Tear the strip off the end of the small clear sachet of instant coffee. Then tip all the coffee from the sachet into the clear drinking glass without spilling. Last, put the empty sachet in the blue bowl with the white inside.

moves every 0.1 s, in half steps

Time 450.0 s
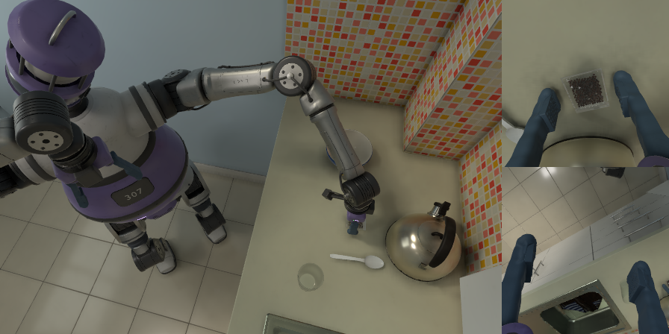C561 R421639318500600500586500551100e348600289 L565733331514599498520500598061e519641392

L500502500
L499506498500498500495
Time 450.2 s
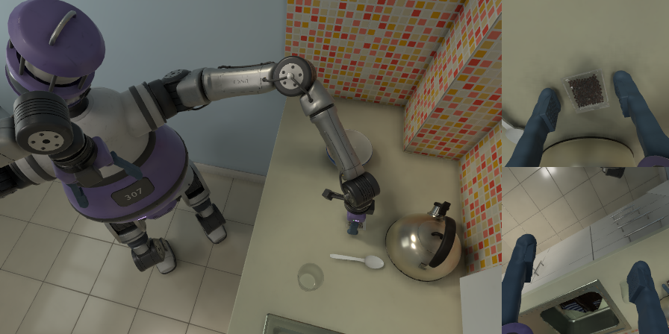C561 R421639318500600500586500551100e348600289 L565733331514599498519500598056e519641392

L499508498
L497508500
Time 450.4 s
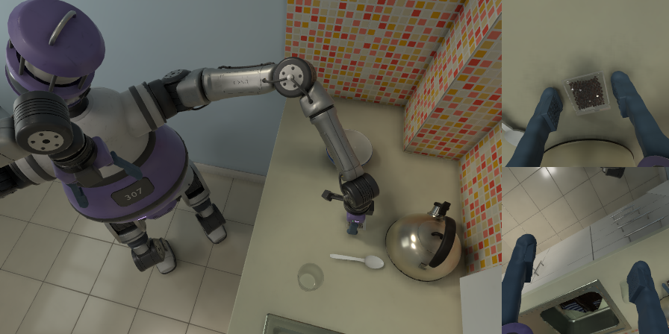C561 R421639318500600500586500551100e348600289 L565734331514599498519500598056e519641391

L497508500
L500508500
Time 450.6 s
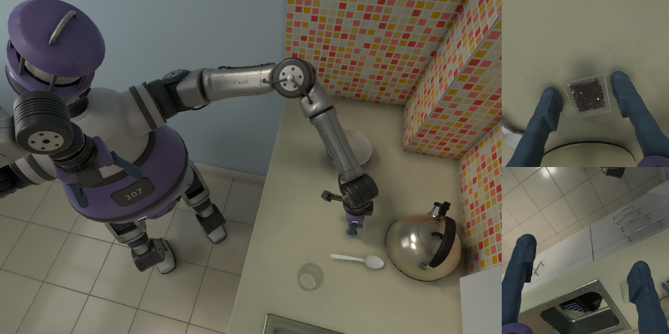C561 R421639318500600500586500551100e348600289 L565735331514599498519500598056e519641391

L500508500
L500500500
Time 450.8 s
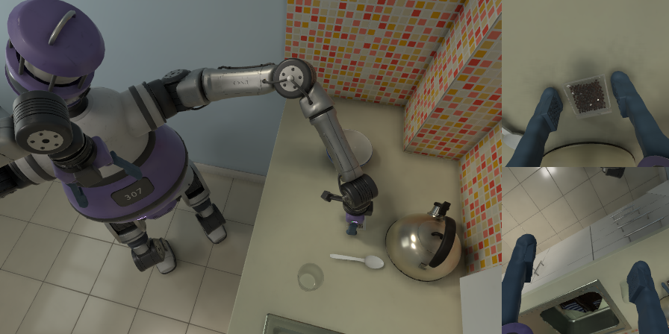C561 R421639318500600500586500551100e348600289 L565735331514599497519500598056e519642391

hold
hold
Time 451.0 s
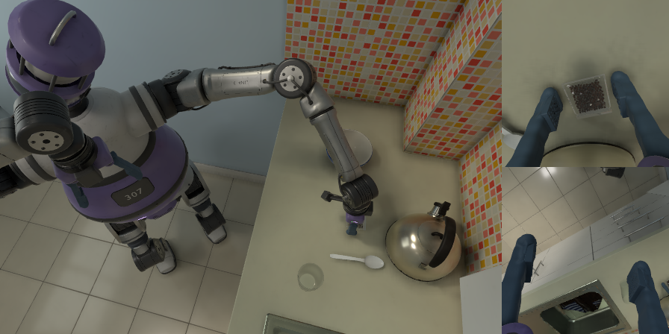C561 R421639318500600500586500551100e348600289 L565735331514599498519500598056e519642391

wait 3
L500500500500500500478
hold
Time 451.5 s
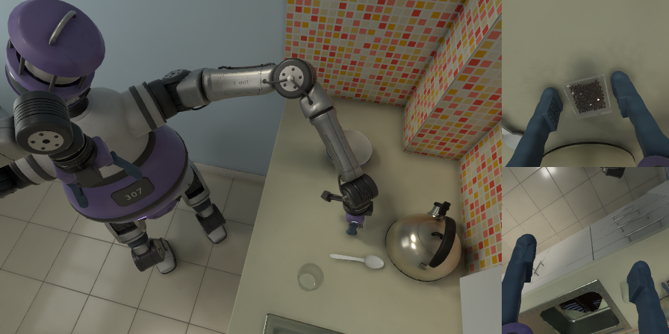C561 R421639318500600500586500551100e348600289 L565735331514599498519500598056e519642391

L500502500
hold
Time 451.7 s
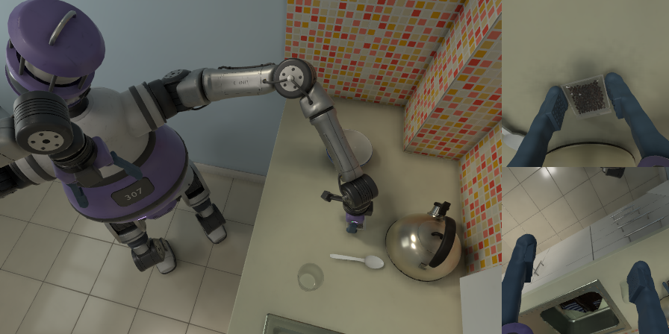C561 R421639318500600500586500551100e348600289 L565735331514599498519500598042e519642391

hold
L500502500500500500492
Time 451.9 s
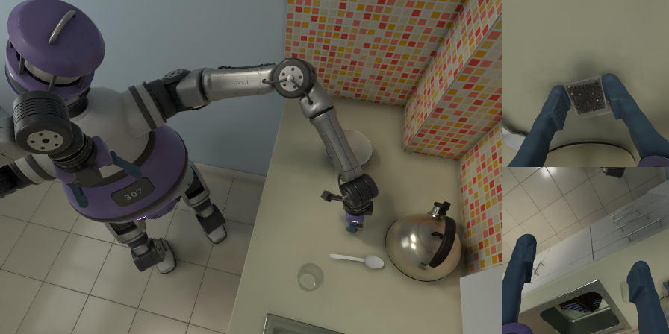C561 R421639318500600500586500551100e348600289 L565735331514599498519500598038e519642391

hold
hold
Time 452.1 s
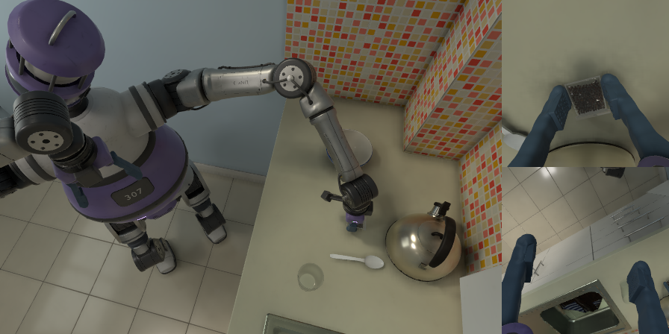C561 R421639318500600500586500551100e348600289 L565735331514599498519500598035e519641391

hold
L500500500
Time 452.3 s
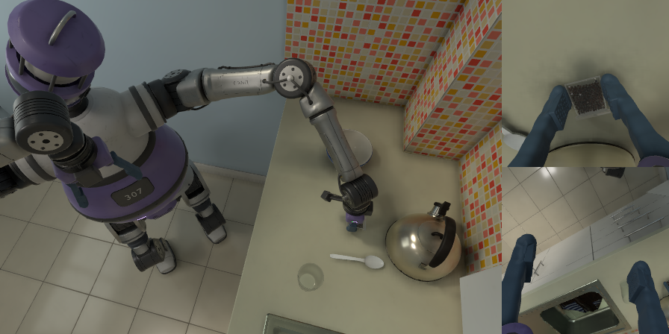C561 R421639318500600500586500551100e348600289 L565735331514599498519500598035e519642391

L500482500500500500507
R504502499501502502497 L497460500499502498500
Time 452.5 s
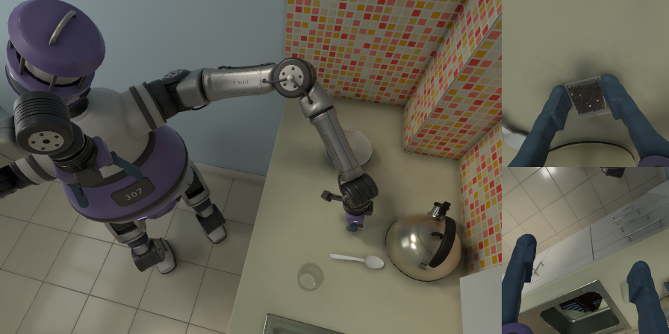C561 R421639318500600500586500551100e348600289 L565735331514599498519500598035e519641391

R516512495505508503500 L476442496497516493500
R534528488512516506490 L454436494496534485500
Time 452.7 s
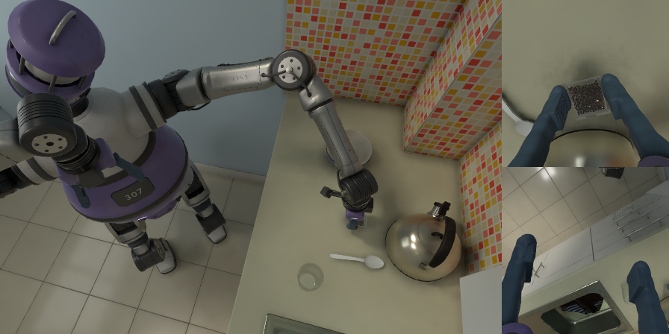C561 R422641318499600502587500549100e349600289 L563727330516599495524501597036e518636395

R558546479523526510500 L432448488492550478500
R580560472531534513493 L413466485489560473500
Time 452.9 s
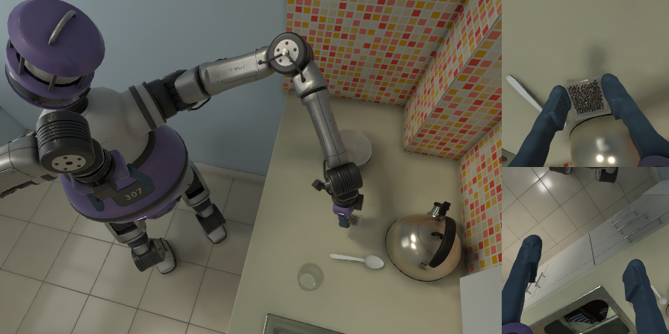C561 R428645316496599511592500540090e355604287 L555721329523597489542500591036e517630401

R592570467536540512500 L407476483484566474500
R595572467538542508493e572568481 L404478483480566478500e492492570
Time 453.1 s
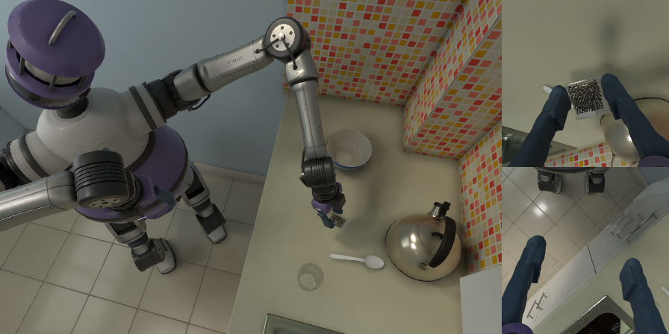C561 R439653312493597525597500526083e364611285 L545718327529593477563500578036e515626408

R595570467538542505500 L401478482477566480500e497512577
R597568468538542503493 L399476484475566482500
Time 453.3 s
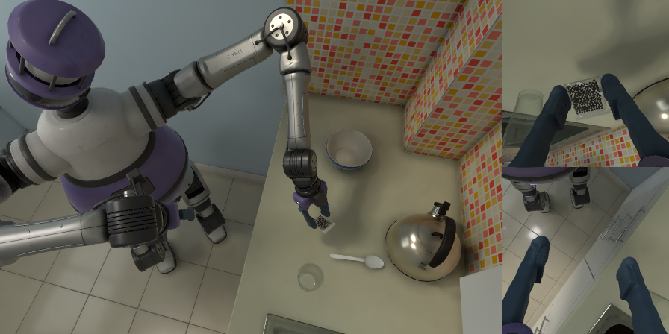C561 R449661308496592540599500510076e372620283 L534715325529587461580500559036e515627416

R599570467538542500500 L401478482473566486500
R599572467537544495493 L401478482471566490500
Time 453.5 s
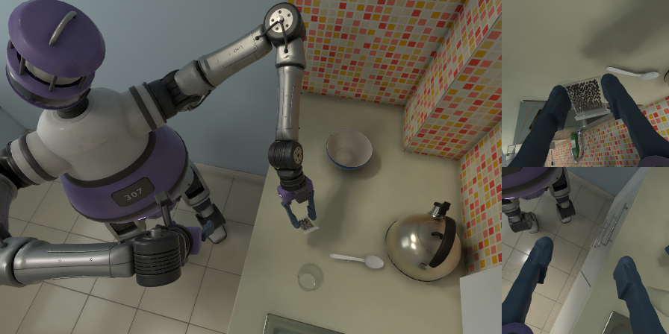C561 R460668305502585553600501494069e379630282 L523713323522581446593500537036e515631424

R598572472537542491500 L399478484469568494500
R593568479534538491500 L401478485469564497500
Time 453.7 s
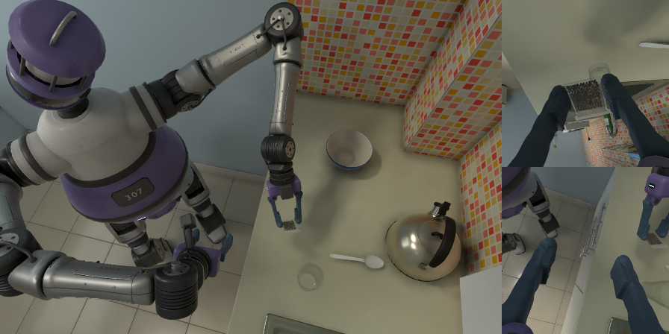C561 R468674302510578561598501482062e385640282 L515711322512576436598500519036e514635431

R562550491522526492500 L430486490477544500500
R531530503509512495500 L465494495488524502500e492462483
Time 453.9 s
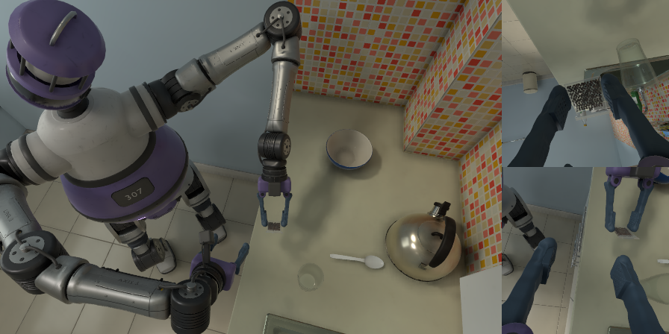C561 R477682300520570568595501470062e388648283 L504709321498568427600500496036e514635433

R515516509502504496500 L475498497494516502500e478410444
R512516511500504497497 L478498498494514502500e453366397
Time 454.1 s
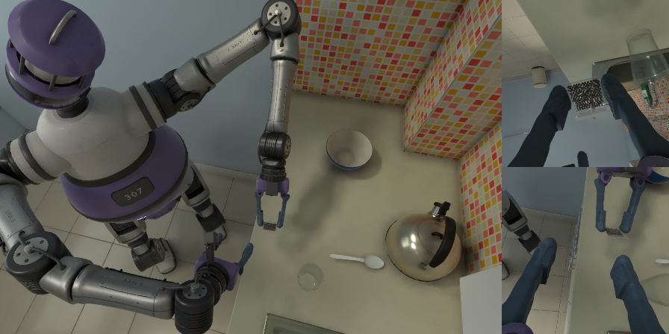C561 R480684302524568569594500467062e389649284 L501708320490565424599500487036e512626427

R512518511502504499500 L482494497494512502500e448388398
R513518510504504499500 L482492494493512501500e472448443
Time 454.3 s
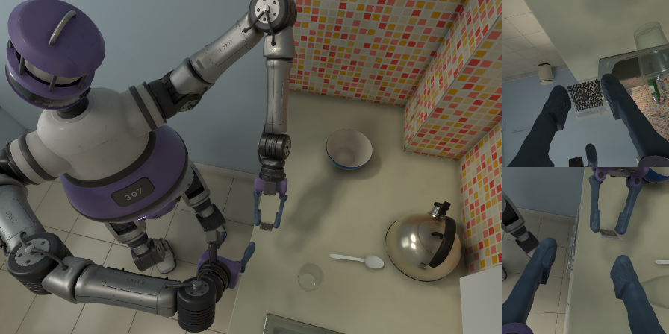C561 R481687303525568569594500466059e389650284 L499707320486563424599500483036e506613416

R514516512 L480494498493514501500e495490484
R513516513502502499500 L480496498493514501500
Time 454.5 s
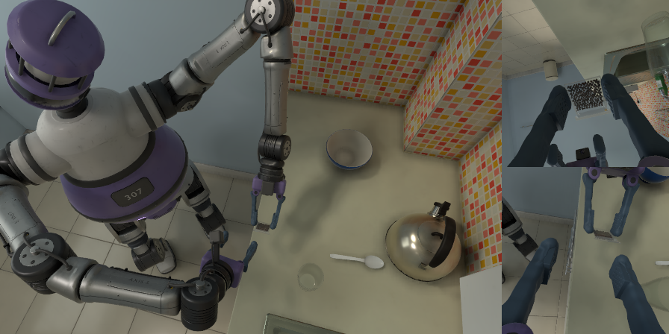C561 R483688304526567570594500465059e390652284 L496707320482561423597500478036e505611414

R513518513502504499500 L476494496493514503500e505506496
R512522518 L468494495491518502500e506508498
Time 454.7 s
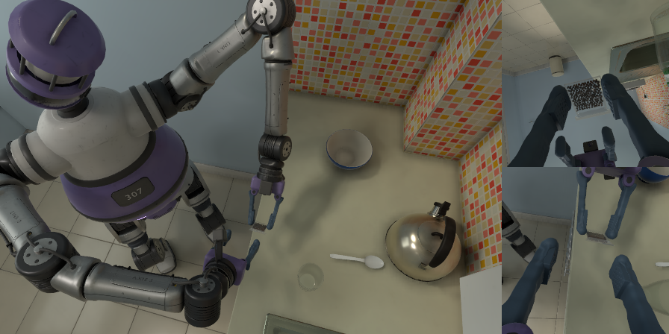C561 R484690305527566570593500464059e391653284 L494706319478559422596500473036e505612413

R510524522 L469492497491520502500e507510499
R507516518 L482496499494514502500
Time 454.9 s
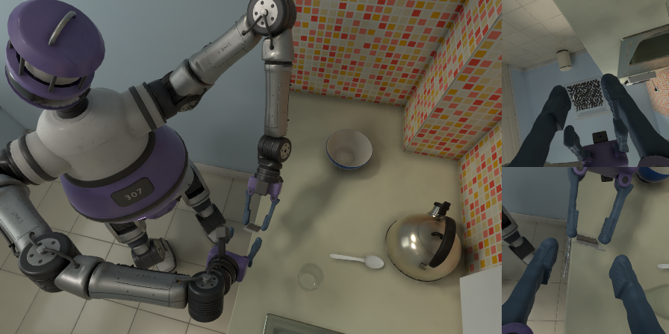C561 R485692307527566570593500463059e391654285 L491706319473556422594500467036e506613413

hold
hold
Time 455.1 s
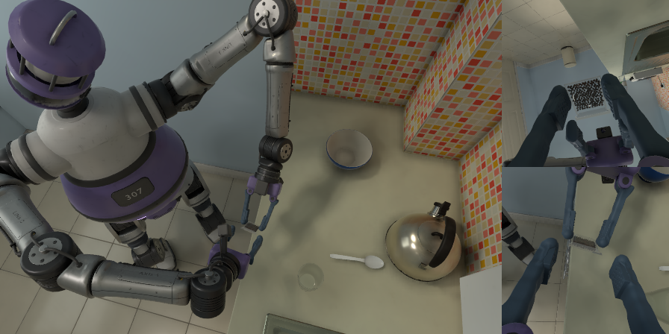C561 R485694309527566570593500463059e392655285 L489705319469555422593500463036e506613413

hold
hold
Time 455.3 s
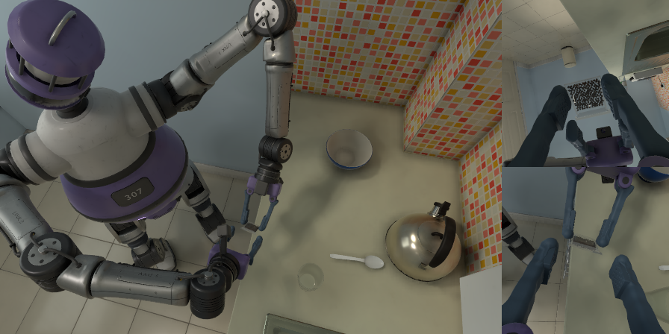C561 R485694309528566570593500463059e391655285 L489705319469555422593500463036e506613413

R505510509500500500497
R509522521500500500495
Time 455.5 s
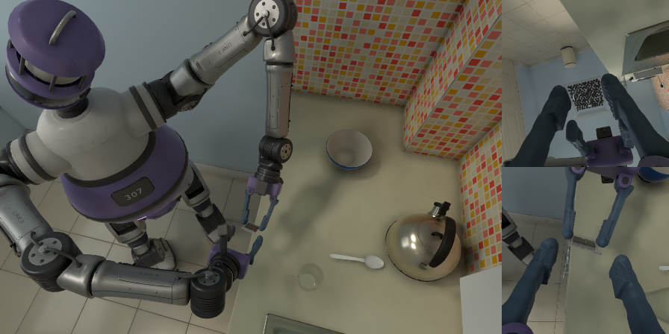C561 R486694309528566570593500463059e392655285 L489705319469555422593500463036e506613413

R510526525
R509522521
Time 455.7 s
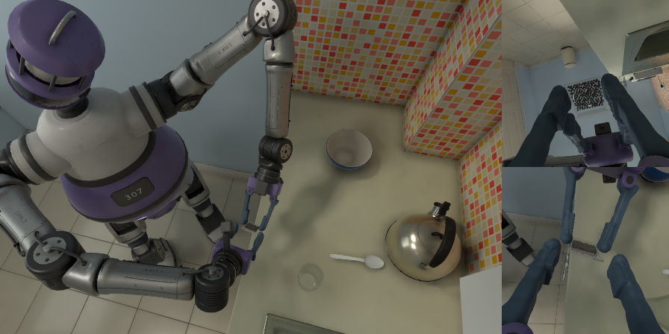C561 R487697312527566570593500463054e393656286 L490705319469555422593500463036e506613413

R504512512
R501504504
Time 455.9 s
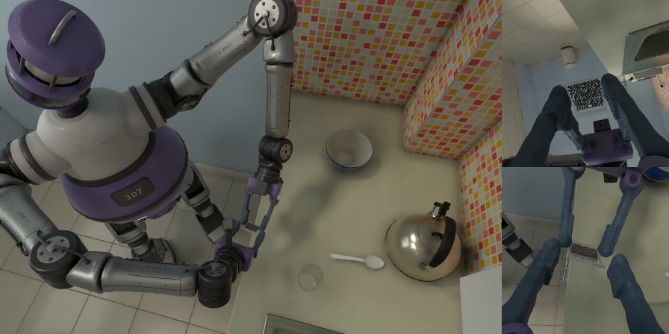C561 R487699314527566570593500463054e393657287 L490705319469555422593500463036e506613413

hold
R500500500500500500486
hold
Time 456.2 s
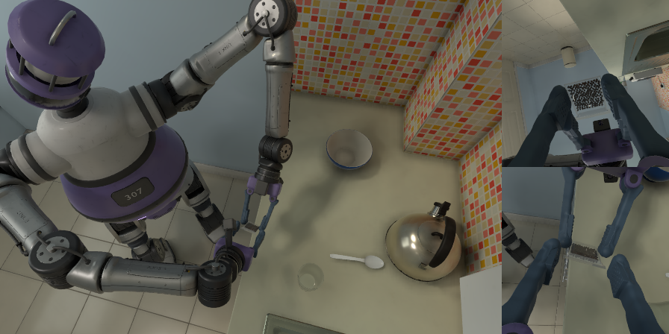C561 R487699314527566570593500463054e393657287 L490705319469555422593500463036e506613413

hold
hold
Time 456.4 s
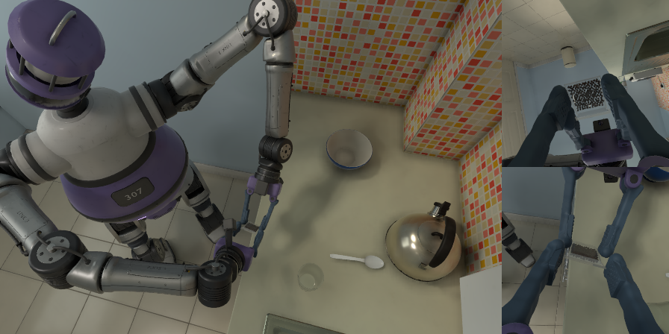C561 R487699314527566570593500463044e393657287 L490705319469555422593500463036e506613413

hold
hold
